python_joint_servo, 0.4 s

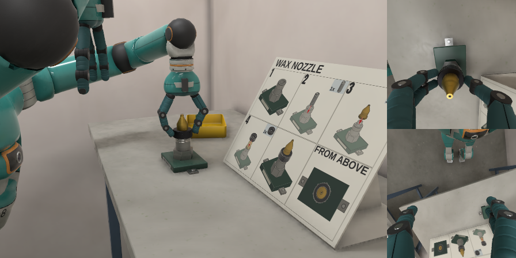R joints 139 57 -52 107 127 -115 4, 361 -89 259, 0 0 -100, 0 100 0, 126, tips 0 -75 146, 12 74 147, -12 74 147. L joints 119 63 -64 95 101 -103 -110, 530 156 93, -1 0 -100, 99 14 -1, 47, tips 0 32 145, 12 -32 146, -12 -33 147. Torso joints 348. Base. Camera 491 -750 342, 7 96 -27, 100 -8 -2
right.servo_j([2.427, 1.001, -0.910, 1.863, 2.214, -2.008, 0.077])
right.gripper.move(0.126)
right.move_thumb(0.000, -0.075, 0.146)
right.move_index(0.012, 0.074, 0.147)
right.move_middle(-0.012, 0.074, 0.147)
left.servo_j([2.072, 1.091, -1.121, 1.666, 1.762, -1.793, -1.923])
left.gripper.move(0.047)
left.move_thumb(0.000, 0.032, 0.145)
left.move_index(0.012, -0.032, 0.146)
left.move_middle(-0.012, -0.033, 0.147)
torso.move(0.348)
base.move(0.000, 0.000, 0.000)

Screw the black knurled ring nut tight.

right.servo_j([2.425, 1.002, -0.910, 1.865, 2.213, -2.007, 0.077])
left.servo_j([2.110, 1.105, -1.182, 1.672, 1.786, -1.759, -1.026])
left.gripper.move(0.049)
left.move_thumb(0.000, 0.034, 0.145)
